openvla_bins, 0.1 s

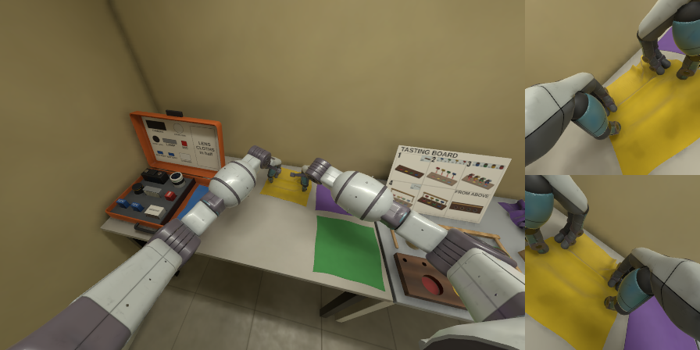R 222 56 933, 0 70 71, 17 -71 69, 24, tips 21 36 153, 30 80 155, 6 80 154. L 59 14 972, -1 70 71, -49 62 -61, 24, tips 22 -36 153, 30 -80 155, 6 -80 155. Base. Head -5 45. Camera 1524, 0 -71 -71

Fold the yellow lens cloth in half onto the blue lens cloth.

128 128 128 128 128 128 51 128 128 128 128 128 128 128 128 128 128 128 128 128 128 128 51 128 128 128 128 128 128 128 128 128 128 128 128 128 128
